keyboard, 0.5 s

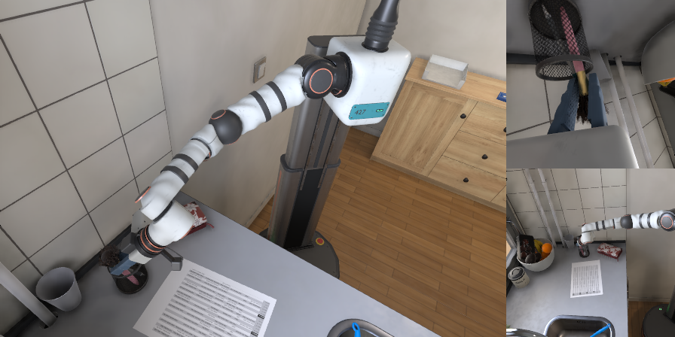R -270 678 348, -69 71 -16, 21 -2 -98, 21. Camera 1700, 5 69 72, 100 -7 0

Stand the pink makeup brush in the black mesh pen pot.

> z15
